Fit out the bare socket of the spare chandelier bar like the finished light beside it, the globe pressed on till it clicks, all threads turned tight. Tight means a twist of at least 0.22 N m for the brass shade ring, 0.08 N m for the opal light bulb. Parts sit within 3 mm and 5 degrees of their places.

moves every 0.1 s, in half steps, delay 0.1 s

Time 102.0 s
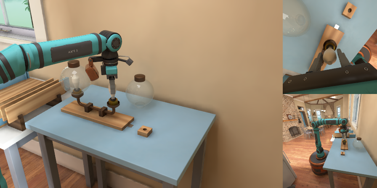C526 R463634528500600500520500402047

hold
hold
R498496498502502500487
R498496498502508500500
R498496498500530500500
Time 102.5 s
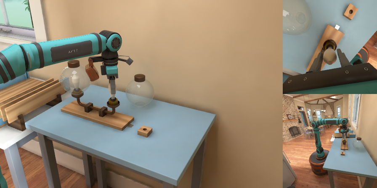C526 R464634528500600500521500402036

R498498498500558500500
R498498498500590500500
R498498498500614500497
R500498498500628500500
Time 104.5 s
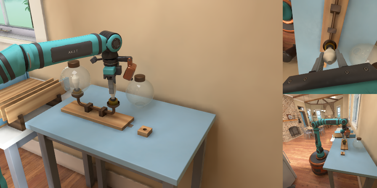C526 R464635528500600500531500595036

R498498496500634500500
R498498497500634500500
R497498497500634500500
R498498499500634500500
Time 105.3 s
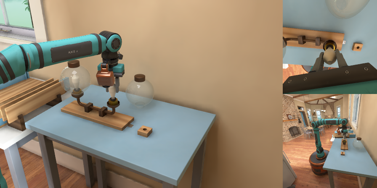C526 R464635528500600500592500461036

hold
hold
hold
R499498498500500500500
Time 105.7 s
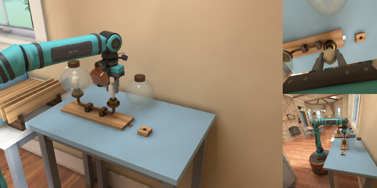C526 R464635528500600500587500451036

hold
R499498498500500500511
hold
R499498498500494500500
R498496497500470500500
R496496497500440500500
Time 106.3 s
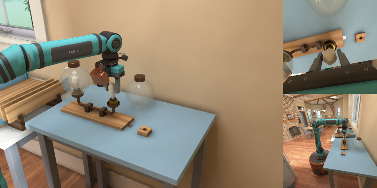C526 R464635528500600500588500452047

R496496497500406500500
R497498499500384500500
R500498498502372500500
R500498498502368500500
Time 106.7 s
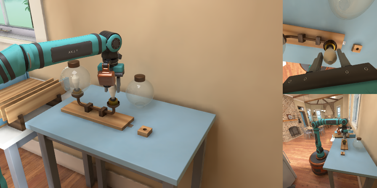C526 R463635528500600500600500508047

R499498496500366500500
R497498497500366500500
R497498498500366500500
R499496499500366500500
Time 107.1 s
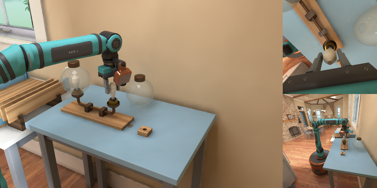C526 R463635528500600500562500578047

R499496498502366499500
R499496498502366499500
R499498496502366500500
R498498496500366500500
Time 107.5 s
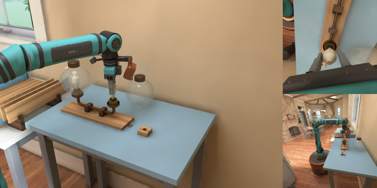C526 R463635528500600500485500599047

R499498498500366500500
R499498497500366500500
R500498497500366500500
R499498498500366500500
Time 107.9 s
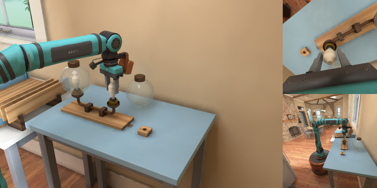C526 R463635528500600500417500556047

R499496498500366500500
R499496498500366500500
R500496496500366502500
R498498498500366502500
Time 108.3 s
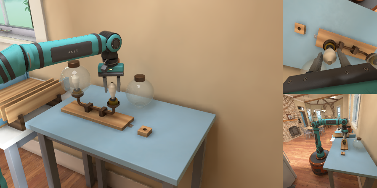C526 R464635528500600499406500467047

R499498497502368501500
R498498499502368501500
R497496497500366500500
R499498498500366500500
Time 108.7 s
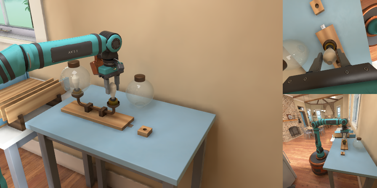C526 R463635528500600500459500409047

R499498498500366500500
R500498498500380500500
R498498498500398500500
R498498498500434500500
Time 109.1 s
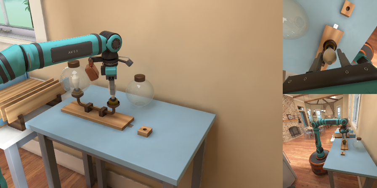C526 R464635528500600500533500406047

R499496497500466500500
R499496497
hold
hold
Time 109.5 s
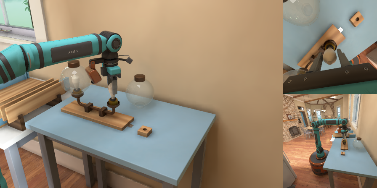C526 R464635528500600500547500412047

R499498497500502500487
R499498497500506500500
R499498497500526500500
R499498497500552500500
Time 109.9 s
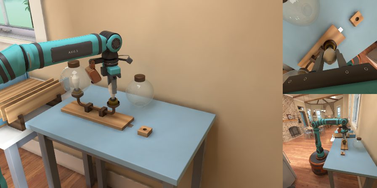C526 R464635528500600500542500409036

R499498497500584500500
R499498497500604500497
R498498498500616500500
R498498498500620500500
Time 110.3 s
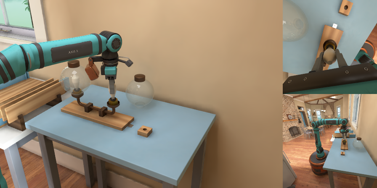C526 R464635528500600500477500403036

R497498496500622500500
R499498496500622500500
R498498497500622500500
R497498497500620500500
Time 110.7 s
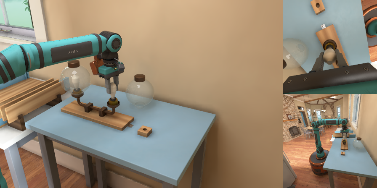C526 R464635528500600500422500437036

R498498496500620500500
R497498496500620500500
R499498497500622500500
R498498498500622500500
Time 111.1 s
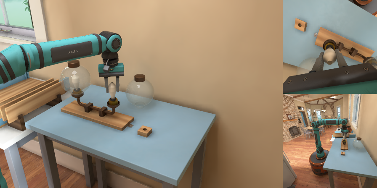C526 R464635528500600500400500506036

R498498496500622500500
R497498497500618500500
R498498496500602500500
R498498497500586500500
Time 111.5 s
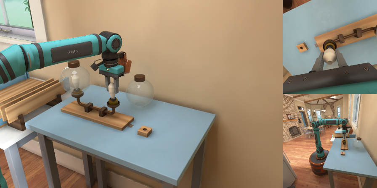C526 R464635528500600500429500570036

R497498497500572500500
R497498498500568500500
R498498496500566500500
R497498496500566500500
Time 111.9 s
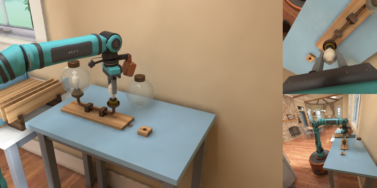C526 R464635528500600500470500595036

R497498497500566500500
R497498497500568500500
R498498498500568500500
R498498498500566500500
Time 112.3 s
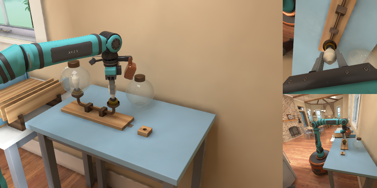C526 R464635528500600500506500600036

R498498498500498500500
hold
hold
hold
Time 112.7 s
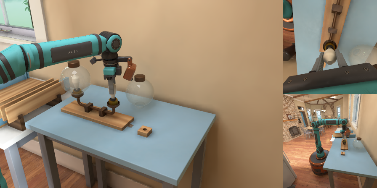C526 R464635528500600500506500600036

hold
R500498498500506500500
R500498498500514500500
R500498498500520500500
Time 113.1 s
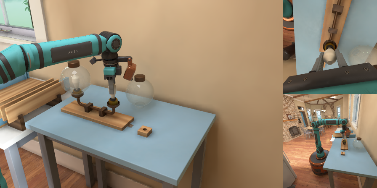C526 R464635528500600500509500600036

R500498498500522500500
hold
R500498498500508500500
hold
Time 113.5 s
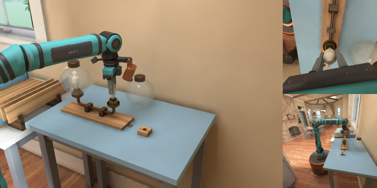C526 R464635528500600500518500598036

hold
R500498498500502500517
hold
hold
hold
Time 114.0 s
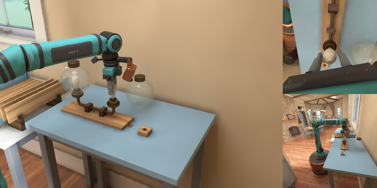C526 R464635528500600500519500598053

R497494496
R497482496
R497466496
R498442498
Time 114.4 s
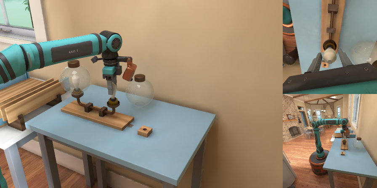C526 R464632528500600500519500598053

R502424502502496498511
R518416519510480488500
R536420540516460479512
R552448563522444470500
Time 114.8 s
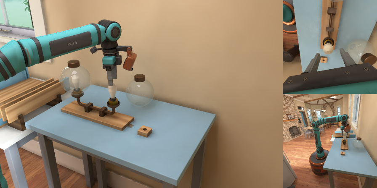C526 R466620531505600505508495600075

R560480575523438466509
R563506577522436460500
R562516575519436456500
R562520573517438453500
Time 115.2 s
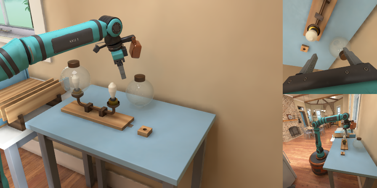C526 R477618544522595522468485594084

R563524574514442452500
R561526573511448452500
R557524569509454457500
R544518556507466466500
